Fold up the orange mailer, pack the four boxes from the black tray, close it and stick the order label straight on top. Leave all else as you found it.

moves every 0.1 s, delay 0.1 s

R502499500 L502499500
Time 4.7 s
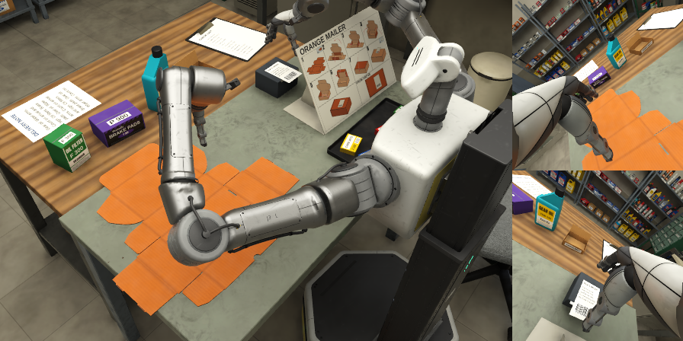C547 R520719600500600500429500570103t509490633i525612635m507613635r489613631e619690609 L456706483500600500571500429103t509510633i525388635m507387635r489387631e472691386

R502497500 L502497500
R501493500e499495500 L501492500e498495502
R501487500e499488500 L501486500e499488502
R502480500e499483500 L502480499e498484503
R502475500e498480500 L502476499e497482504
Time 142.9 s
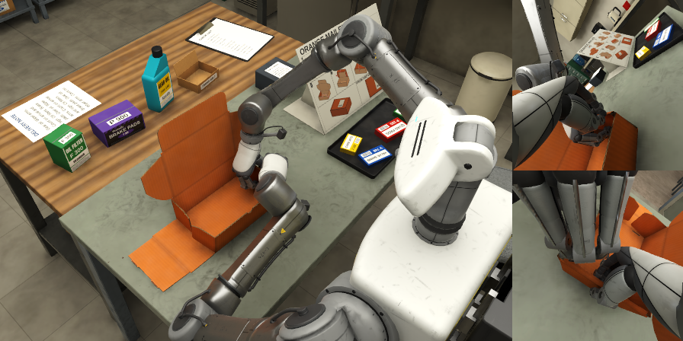C547 R501762489532592522439538430006t517541632i525563633m508564633r489546561e564653500 L509746474482590541480537409000t518455633i525445635m506447634r489445631e470740361

Rt494533483 L500506500i500502500r500504500
Rt494533483 L500508501
Rt494533483 L499510501t500499500
Rt494533483 L499512501
Rt494533483
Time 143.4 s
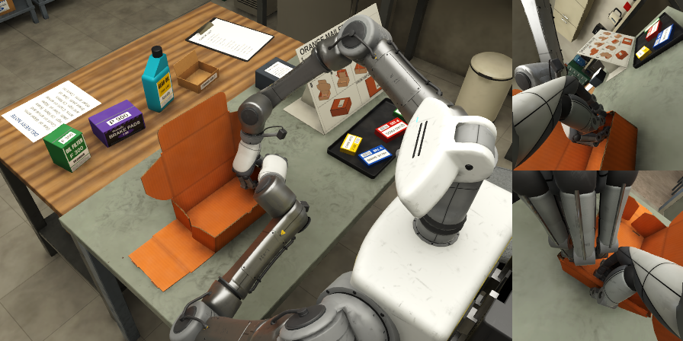C547 R501762489532592522439538430006t517541632i525563633m508564633r489546561e564653500 L509746475483589542480538410000t517457633i525447635m506447634r489448631e471740360

Rt494533483 Lt500498499
Rt494533483
Rt494533483
Rt494533483 Li501500500
Rt494533483
Rt492528487i499490496m498486494r500500499 Lt500499499
R501503500t490520492i499494498m498490496
Rt492515494i500497499m499493497
Rt492512496i500498500m499494498
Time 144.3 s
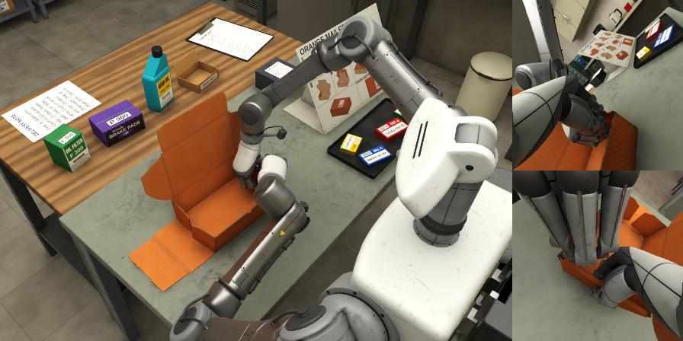C547 R501762489533592522439538430006t517541632i526563634m507564633r489546560e564653500 L509746475483589542481539410000t517457633i526447635m506447635r489448631e471740360

Rt493510497i500499500m499495499 Lt500498500
R501502500t494509498i499500500
Rt494508498m500497499
Rt494507498
R501502500501500499500t494507498
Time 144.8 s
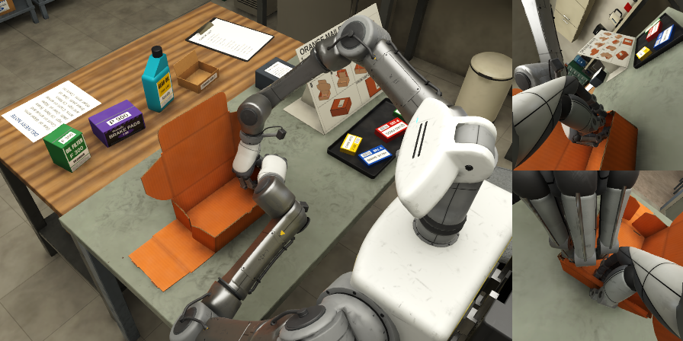C547 R501762489533592523440539430008t517540633i525565634m506564633r489546560e563653499 L509746475483589542481539410000t517457633i526447635m506447635r489448631e471740360

Rt495506498i501500500m500497499
Rt495506498
Rt495506498m500498499
Rt495506498
Rt495506498m500497500 L500510500
Rt495506498 L501506498i499500500
Rt495506498 L501501497t500498499
Rt495506498 L501497497
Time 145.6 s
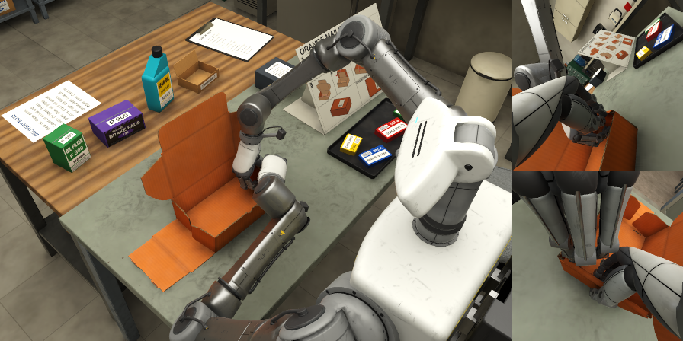C547 R501762489534591523440540430009t517540633i526565634m507565633r489546560e563653499 L509746474483589542481538410000t517457633i526446636m506446635r489448631e470740360

Rt495505498 L501495498i500502499
Rt495505499 L502497499t500498500i500501499r500496500
Rt495505499 L503500501
Rt495505499 L502503501
Rt495506498 L501504502t500498500
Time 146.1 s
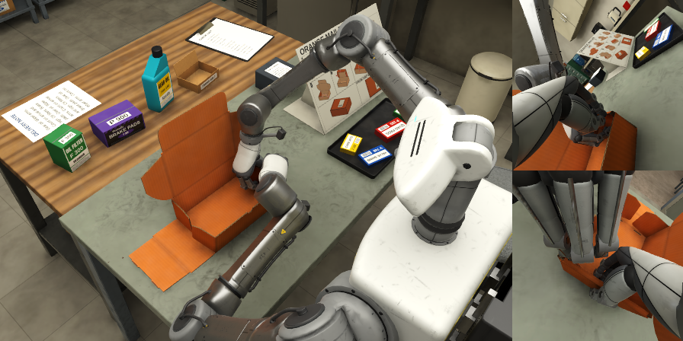C547 R501762489534591523440540430009t517540633i526566634m507565634r489546560e563652499 L510745474483590541480537409000t518456633i526445635m506446635r489446631e471740361

Rt495505498 L501505503i499503500r500502500
Rt495505498 L501506503r500504500
Rt495505498 L500508504
Rt495506498i499498500 L500511505
Rt495506498 L500513506
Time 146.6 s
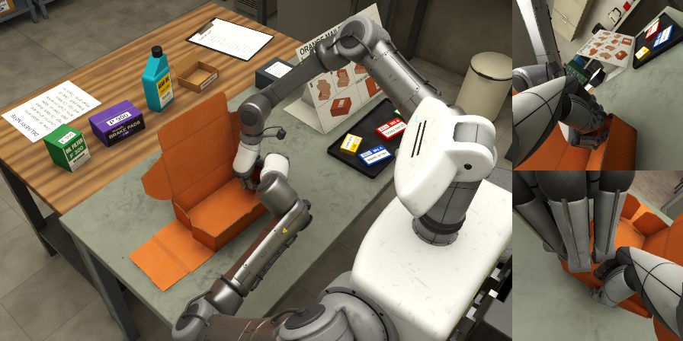C547 R501762489534591523440540430009t517540633i526566634m507565634r489546560e563653499 L511746476483589541480538410000t517458634i524449635m506446635r489448631e472740362

Rt495506498 L500515507i501498501
Rt495506499 L500516507
R500501500t495506498 L499514504t501493498i499503499m500501500
Rt495507498 Lt502491497i498506498
Rt495507498 Lt502489497
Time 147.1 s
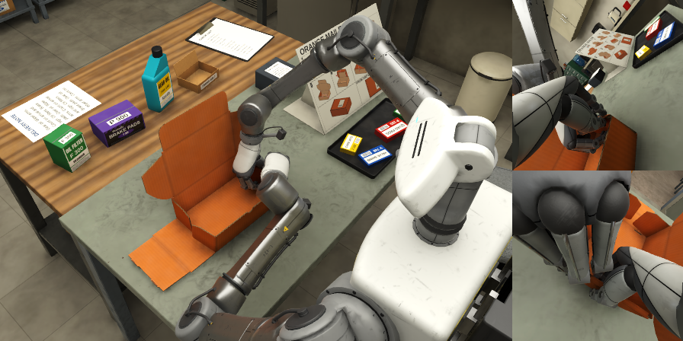C547 R501762489534591523440539430009t517539633i525565634m507565634r489546560e563653499 L511748478483589542480538410000t517460635i526444636m506450632r489449631e473741363

Rt495507498 Lt502488496i498508497
Rt495507498 Lt503486496m501499502
Rt495507498 L499512502t502484495i497509496m501499501
Rt495507498 Lt502483495i497510496
Rt495516494i499495498m500493497r500500502 L500508500499500500500t502483494
Rt498530486i498487495m499486493 L501499498t502483495
Rt500537481i498483493m499481491 L502493497500500500500t502483494e496495501
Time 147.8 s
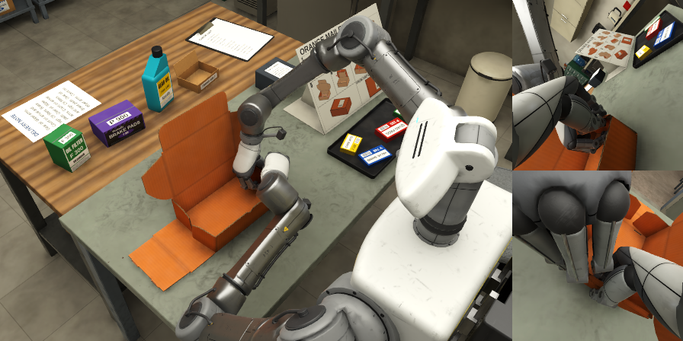C547 R501762489533591523440539430008t517540633i525565634m507565634r489546560e563653499 L511748478482589542480538410000t517460635i526444636m506451632r489449631e473741363

Rt500536481r500500499 L502490497t502483495
Rt499536481 L501489496t502484495i498506498
R501499499t499536481i496486494m495482491 L500490496t500494498i500499500m499500500r500496500
Rt499536481i496486494 L500492497t500493498
R500498499t499536481 L499496496t501491497i499503498
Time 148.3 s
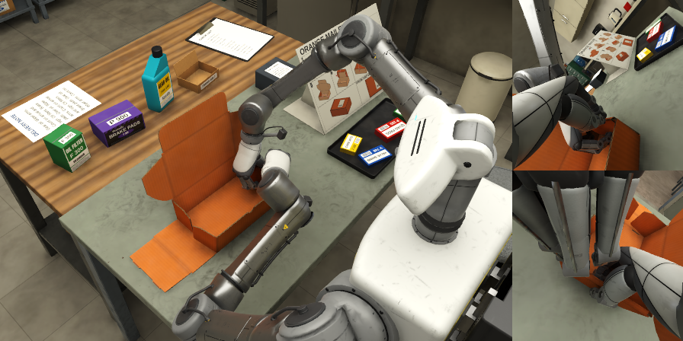C547 R501762489532592522439538430006t517541632i526563634m511565634r489546561e564653500 L511744477482589542480538410000t518455634i524448635m506447634r489448631e471739364

Rt499536481i498485494m496481490 L498499496499500500500t501489497m500501500
Rt499535481 L497500496t501488496
Rt499535481 L498500496t501488496i499504498
Rt499535481 Lt501492497i499502499m501500500
Rt498535481 Lt500498499i501498500m500498501
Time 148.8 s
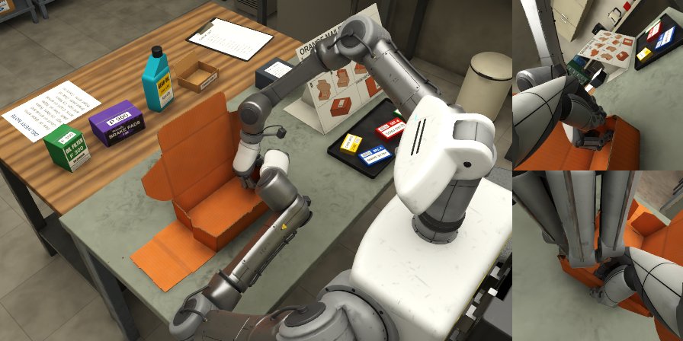C547 R501762489533592522440539430006t517542632i526563634m508564634r489547560e564653500 L510743476482590541480537409000t517456634i524448635m506448634r489445631e470738363

Rt498535481
Rt498535481 Lm500499500
Rt498535481i497486494
Rt498535481
Rt498535481 Lt501497498
Rt497535481i498485494 Li500498500
Rt497535482 L500499498
Rt497535481
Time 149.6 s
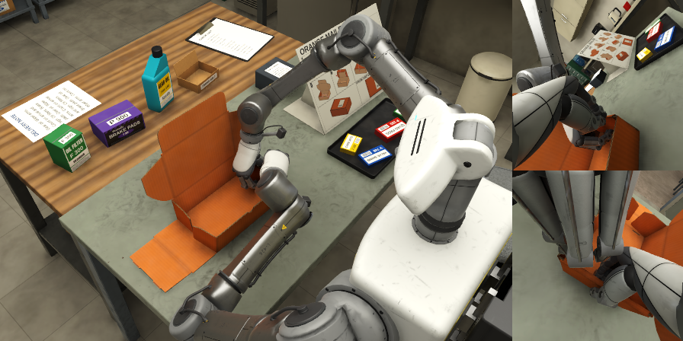C547 R501762489533592522440539430006t517542632i525563634m508564634r489547560e563653500 L510743476482590541480537409000t517458634i525448635m506446634r489445631e470738363

Rt497535481i498486494 Li501497500
Rt497535481 Li501497500
Rt496535481 Li501497500
Rt496535482 Li501497500
Rt496535482 L500501501i501497500
Rt496535482 L500502504t501497499i501497500
Rt496535482 L500503504i501497500
Rt496535482 L500504501i501497500
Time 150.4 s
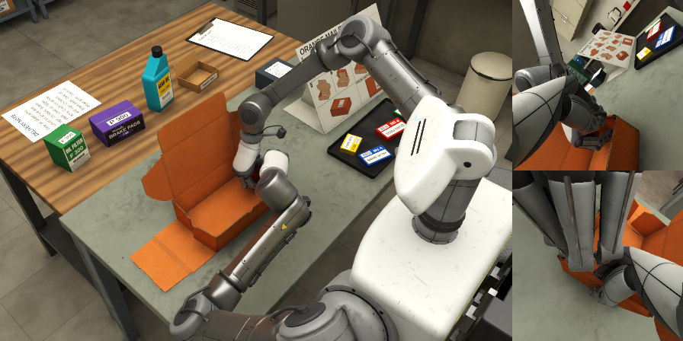C547 R501762489533592522440539430006t517542632i526563634m508564634r489547560e564653500 L510744477482590541480537409000t517458634i525448635m506446634r489445631e471738363

R500501498t495535482m497481490 L500506499i501497500
R500502498t495535482 L500505499t500498499i501496500
R500502499t495535481m501480489 L500505499i500498500m500502500r500504500
R500502499t495535481i497487495m505478488 L500507500
R500504499t494535482 L500509500
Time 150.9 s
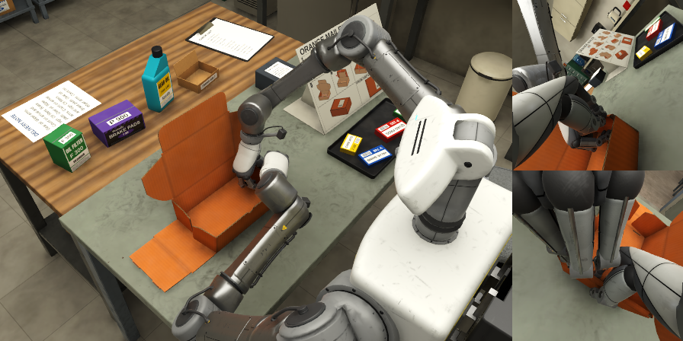C547 R501762489533592522440538429006t517541632i526563633m499564633r489546560e564653500 L510746477482589541480538410000t517458633i525448635m506447635r489445631e472739363

R501505499t494535481 L499510500i501498500
Rt494535481m498482490 L499512500
Rt494536481m497483491 L499514500t501494498i500501499
Rt494536482m498482491 L498514500m500501500
Rt494535482m500481491 Lt501493499
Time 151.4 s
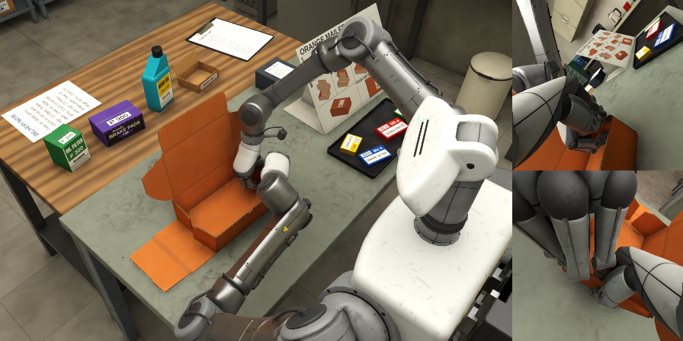C547 R501763489532592522440538430006t517541632i525562633m505563633r489546560e563654500 L511747478483589542480539410000t517458633i525447635m506448635r489449631e473740363

Rt494536481m501481490 Li499503499
Rt494536482m503480489 Lt501493499
Rt494536481m506478488 Lt501493498m500501499
Rt494536481m504479488 Li499505498
Rt494536481m501482490 L498513501t501494499i499504499
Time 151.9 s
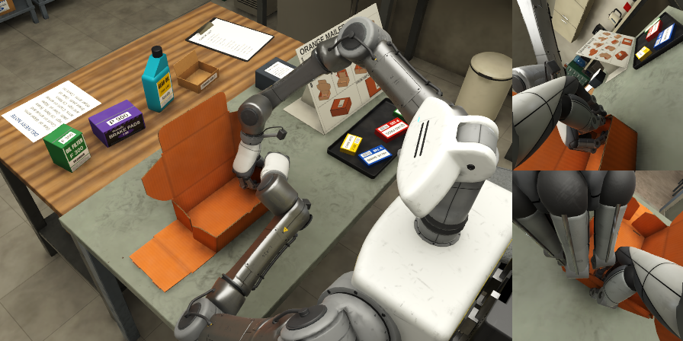C547 R501763489532592522440538430006t517541632i525562633m505563633r489546560e563654500 L511747478483589542480539410000t517456634i525446636m507448635r489449631e472740362

Rt494536481m500482491 L499507500t500498500i499502500m500501500
Rt494536482m497484493 L500500499t500501500i500499500m500500501
Rt494536481m495486493 L501494498500500500500m500499500r500499500
Rt494536481m495485493 L501487495i500499500r500498500
Rt494536481 L491479483t500502500i500497501m500497500r500496500
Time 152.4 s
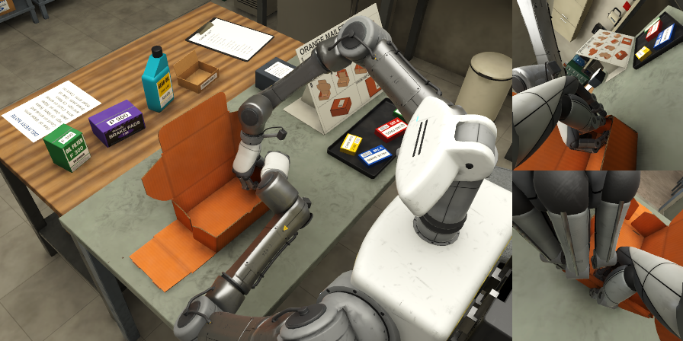C547 R501763489532592522439538430006t517540632i525562633m510564633r489546560e564654500 L511746478483589541480538410000t517458634i525445636m507447636r489448631e472740363

Rt494536482m497483492 L479474470t499506500i499492500m500491500r500491500e473489482
Rt494536482 L469476464499503502500t498510500i500488500m500489500r500491500
Rt494536482 L464481465498506504500t498511500i500488500m500488500r500491500
Rt494536482 L460488469497509505500t498512500i500490500m500489500r500490500
Rt494536482 L456494471496511506500t498511500i500491499m500489500r500489500
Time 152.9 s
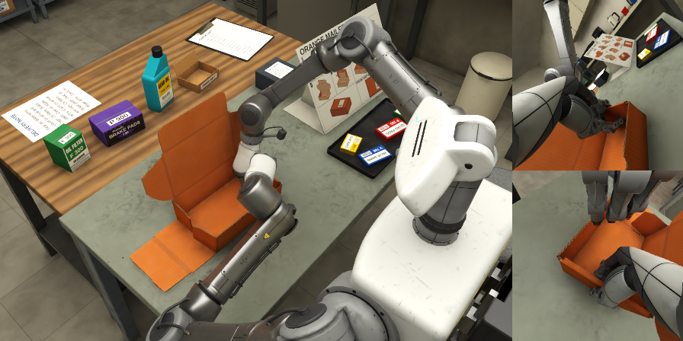C547 R501763489533592522440538430006t517541632i525562633m508564633r489546560e563654500 L499735463482589542475537410017t516467634i525433636m507435635r489437631e458733352

Rt494536482 L453496472495512507500t498510500i500491499m500490500r500488500
Rt494536482 L453497473495513508500t499505500i500494500r500491500
Rt494536481m497483491 L453498474495513508500
Rt494536481 L454500475494513508500t500499500
Rt494536482m498482491 L457510484494512510500t500498500r500499500
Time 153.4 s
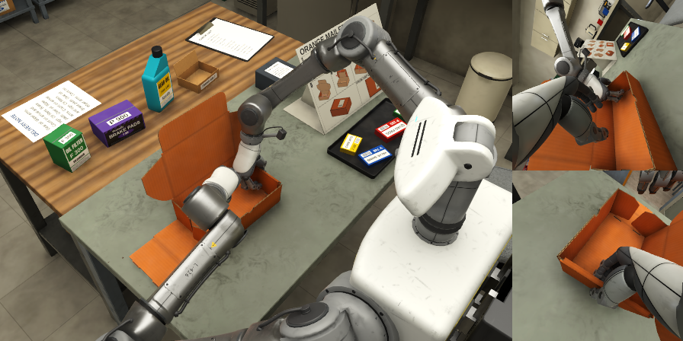C547 R501763489533592522440538430006t517541632i525562633m507564633r489546560e564654500 L475733448478589539451525416042t514479634i525422635m507421635r489422631e437711330

Rt494536482m500482491 L461522495495510513500
Rt494536481m501481490 L467533507496507515500
Rt494536481 L475538514497505516500
Rt494536481 L486533511499502512500
Rt494536481 L495524504501500507500
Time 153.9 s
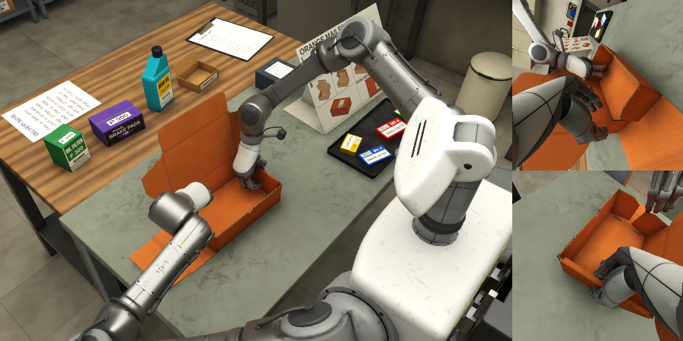C547 R501763489533592522440538430006t517540632i525562633m504563633r489546560e564654500 L455747447463586536434503425040t514478634i525421636m507421635r489421631e433701327

Rt494536481 L499520500503500504500
Rt494536481 L500519500504500504500
Rt494536481 L500519501504500504500
Rt494536481 L500518501503500503500
Rt494536481 L500512500502500502500
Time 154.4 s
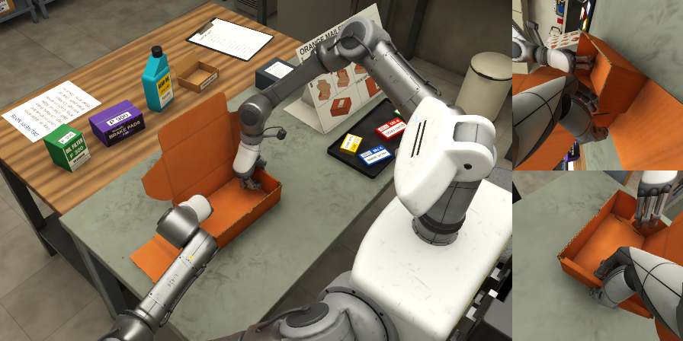C547 R501763489533592522440538430006t517541632i525562633m504563633r489546560e564654500 L453758449455580540434500425040t514478634i525421636m507421635r489421631e437712326

Rt494536481
Rt494536481
Rt494536481
Rt494536481
Rt494536481
Rt494536481
Rt494536481 L500500501
Rt494536481i498487494
